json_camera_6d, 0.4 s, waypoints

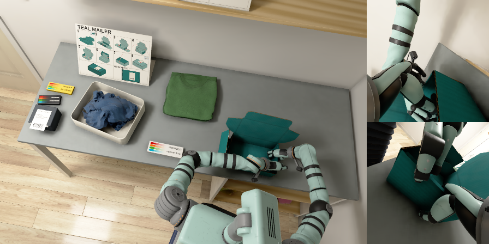R 479 195 1580, -10 41 91, -95 -32 4, 16, tips 13 24 103, 17 52 103, 3 55 104. L 472 229 1506, 33 14 93, -94 4 33, 31, tips 13 -9 92, 13 -70 92, 5 -35 66. Base. Camera 1496, 5 -43 -90
{"right": {"position": [0.479, 0.195, 1.580], "rotation": [-0.308, 0.853, -0.421, -0.946, -0.322, 0.039], "gripper": 0.016, "thumb": [0.013, 0.024, 0.103], "index": [0.017, 0.052, 0.103], "middle": [0.003, 0.055, 0.104]}, "left": {"position": [0.472, 0.229, 1.506], "rotation": [-0.010, 0.989, -0.145, -0.942, 0.040, 0.332], "gripper": 0.031, "thumb": [0.013, -0.009, 0.092], "index": [0.013, -0.070, 0.092], "middle": [0.005, -0.035, 0.066]}, "base": [0.000, 0.000, 0.000]}

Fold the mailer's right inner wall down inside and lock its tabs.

{"right": {"position": [0.479, 0.197, 1.585], "rotation": [-0.307, 0.853, -0.422, -0.946, -0.320, 0.042], "gripper": 0.036, "thumb": [0.013, 0.019, 0.104], "index": [0.018, 0.069, 0.106], "middle": [0.004, 0.066, 0.106]}, "left": {"position": [0.474, 0.216, 1.481], "rotation": [-0.009, 0.989, -0.145, -0.942, 0.040, 0.333], "gripper": 0.032, "thumb": [0.013, -0.009, 0.092], "index": [0.012, -0.069, 0.091], "middle": [0.005, -0.035, 0.065]}, "base": [0.000, 0.000, 0.000]}
